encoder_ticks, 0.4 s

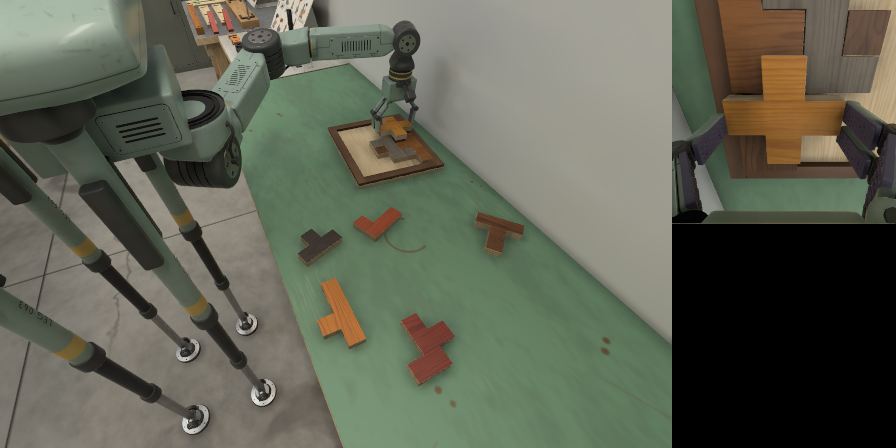R joints -61 99 90 82 81 92 74, 777 192 55, -1 0 -100, -100 10 1, 107. Torso joints 561. Base. Camera 270 -562 598, 24 62 -75, 92 -39 -2
1359,3178,3072,2981,2966,3090,2891,107,561,0,0,2048

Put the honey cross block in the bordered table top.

1356,3175,3073,2985,2969,3086,2887,97,561,0,0,2048
